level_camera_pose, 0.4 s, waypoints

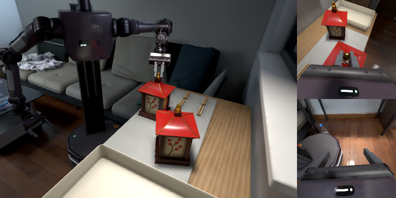R -669 815 931, 77 57 -27, -32 0 -95, 110. L 68 338 831, -6 67 -74, -100 0 9, 20. Base. Camera 1338, 3 50 87, 100 -5 0
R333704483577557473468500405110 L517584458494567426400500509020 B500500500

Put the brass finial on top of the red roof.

L517584458494567426400500509001
